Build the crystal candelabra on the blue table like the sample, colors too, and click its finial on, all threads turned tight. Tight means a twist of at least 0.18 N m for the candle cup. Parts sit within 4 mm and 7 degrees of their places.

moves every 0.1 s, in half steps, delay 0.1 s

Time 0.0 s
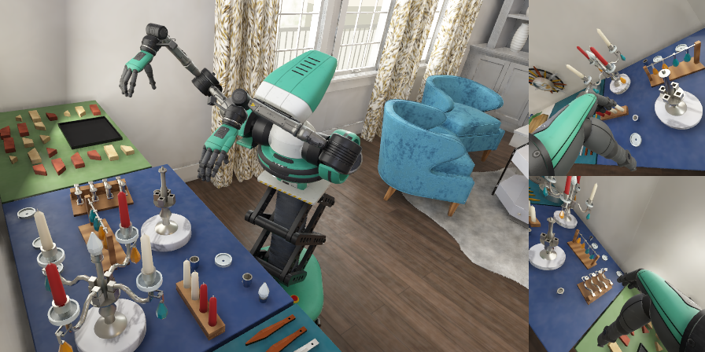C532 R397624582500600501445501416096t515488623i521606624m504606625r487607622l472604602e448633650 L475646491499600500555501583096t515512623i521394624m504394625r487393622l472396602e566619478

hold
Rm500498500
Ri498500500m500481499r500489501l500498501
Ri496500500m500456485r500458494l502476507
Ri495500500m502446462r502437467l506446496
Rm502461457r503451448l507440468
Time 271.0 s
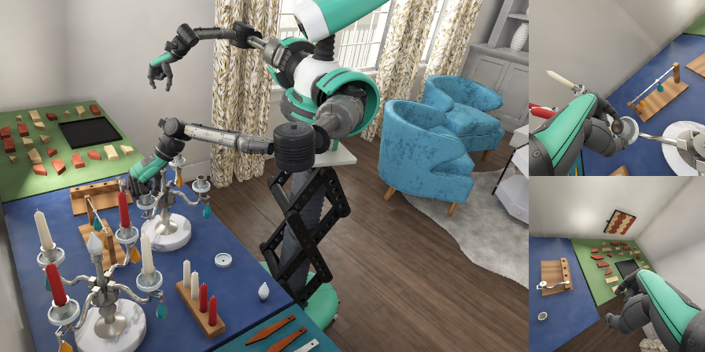C532 R415620585499600495404501529024t515520624i515574625m506544574r490541566l478540559e485580653 L429656465499600504582498557020t516478624i515429625m507456573r490460565l479461559e525596437

L502500501498386495500e424508577
L502500501498386493500
L502500501498386493500
L503500503501388492500
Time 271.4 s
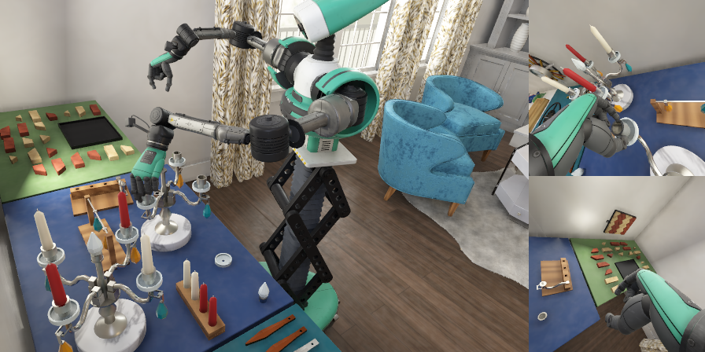C532 R414620585499600495404501529024t515520624i515574625m506544574r490541566l478540559e485580653 L428656465499600504520496598020t516478624i515429625m507456574r490460566l479461560e511598451

L503502503500406494500
L503502503499432496500
L504500501499460497500
hold
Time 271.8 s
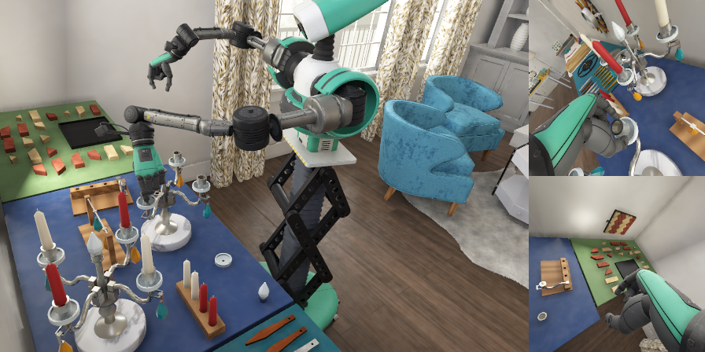C532 R414621585499600495404501529024t515520624i515574625m506544574r490541566l478540559e485580653 L429657466500600504457496590020t516478624i515429625m507456574r490460566l479461560e501601469

hold
hold
hold
L498500499500502500500t500497500i500503500
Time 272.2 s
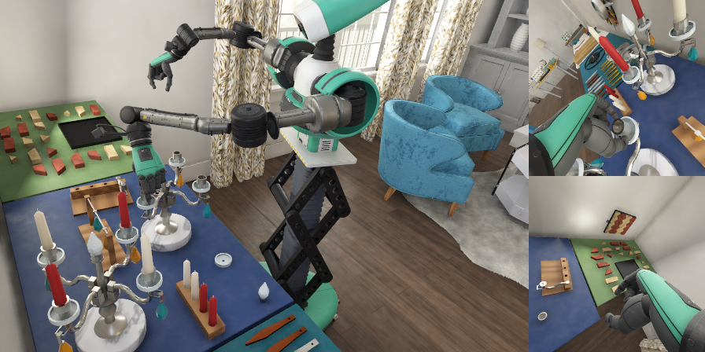C532 R414620585499600495404501529024t515520624i515574625m506544574r490541566l478540559e485580653 L429656466500600504450497587020t516478624i515429625m507456574r490460566l479461560e500601471

L498500499500504500500t500495500i500504500
L498500499500506500500
L500500500500506500500t499496500i499504500
L500500500500504500500t500497499i500504499
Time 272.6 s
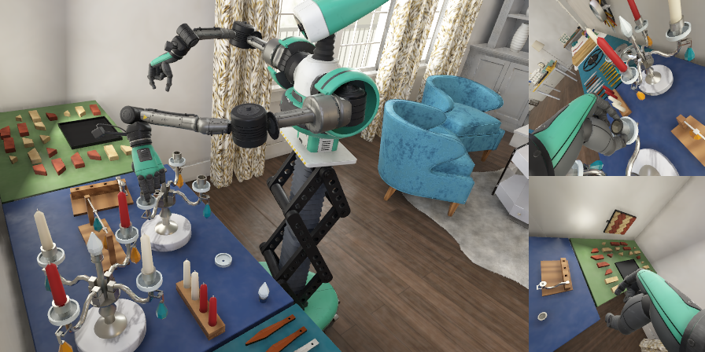C532 R414620585499600495404501529024t515520624i515574625m506544574r490541566l478540559e485580653 L429657466500600504453497588016t516474624i515431625m507456574r490460566l479461560e500601471

L500500500500506500500t500491498i501510498m500500498r500500497l500500498
L500500500499516502500t501487496i502513496m500500497l501500497
L502498501501528503500m500500497r500500497e511494462
L503498499501550503500t500485496i502514496m500500497r500500497l501499497
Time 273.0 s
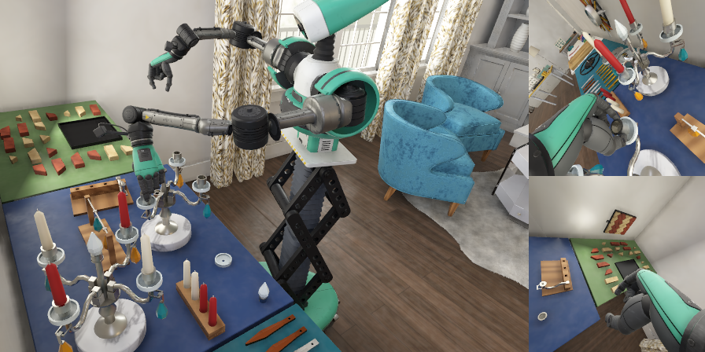C532 R414621585499600495404501529024t515520624i515574625m506544574r490541566l478540559e485580653 L429657466500600504460497591013t516473624i515433625m507456571r490460563l479461557e501601469

L501498498501572503500m500500497r500500497
L501500498501594504500i502515496m500500497r500500497l500500498e550484412
L500498500501606504500t500484496i503516496m500500497r500499497l500500498
L501498498502612505500t501481495i503517495m500500497l500500498
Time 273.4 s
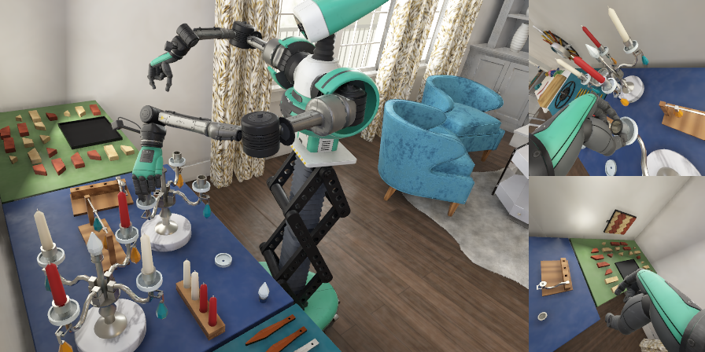C532 R414621585500600495404501529024t515520624i515574625m506544574r490541566l478540559e485580653 L429657466500600504511496599013t516473624i515434625m507456567r490460560l479460555e508599455

L501498498502614505500t501480494i503518494m500500497r500499498l500499498
L501500498502614505500m500500497r500499498l500499498e576490427
L501500498501614504500m500499498
L501498498502612505500r499499499l500499499
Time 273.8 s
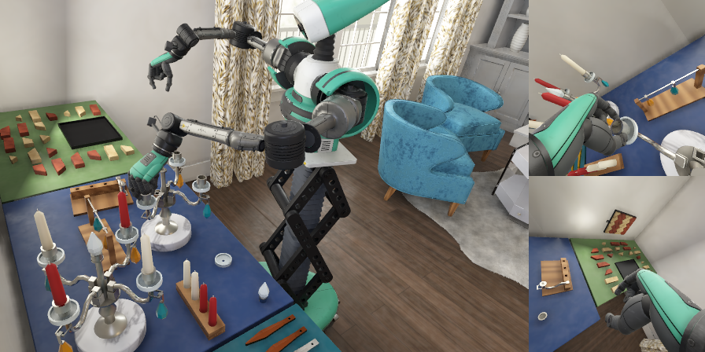C532 R414620585499600495404501529024t515520624i515574625m506544574r490541566l478540559e485580653 L429657466500600504578497563013t516473624i515434625m507456564r490458557l478459552e521597440

L501498498502608505500e550500467
L499498497502600505500e535492478
L499498497502590505500
L497500497502586505500
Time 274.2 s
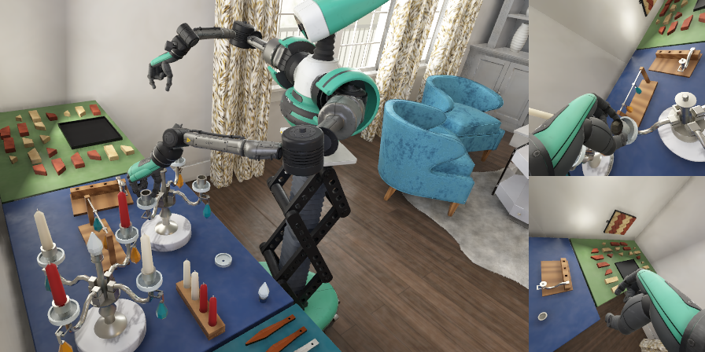C532 R414620585499600495404501529024t515520624i515574625m506544574r490541566l478540559e485580653 L429656466500600503600500495013t516473624i515434625m507455563r490458556l478458551e531596433

L497498497502586505500
L496498499502586505500
L497500497503592503500t499481494r500499499
L499500497503604503500
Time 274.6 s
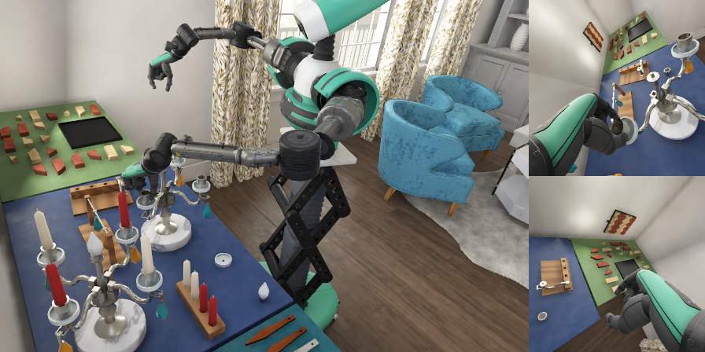C532 R414620585499600495404501529024t515520624i515574625m506544574r490541566l478540559e485580653 L429656466500600503581502441013t517473624i515434625m507455563r490458556l478458551e530599434

L498498499503602503500
L498498499503592503500
L498498499501570503500
L500498500502550501500
